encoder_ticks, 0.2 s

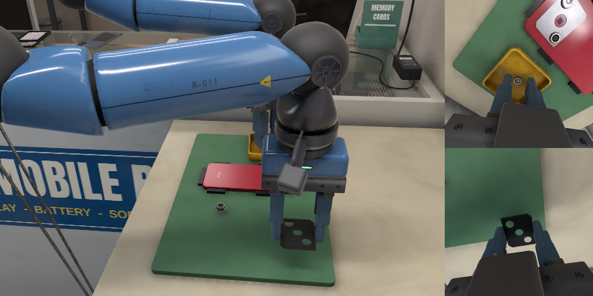R joints -5 15 79 0 -93 -71, 526 -177 62, 0 0 -100, 97 -24 0, 44. L joints -14 21 64 0 -86 -56, 549 103 37, 1 1 -100, -94 -35 -1, 23. Torso joints 830. Base. Camera 383 -601 438, 10 86 -50, 99 -12 -2
1992,2214,2948,2049,984,1238,44,1891,2293,2780,2043,1075,1412,23,830,0,0,2048

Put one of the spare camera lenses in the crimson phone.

1993,2214,2948,2049,984,1237,33,1861,2272,2838,2042,1036,1442,23,830,0,0,2048
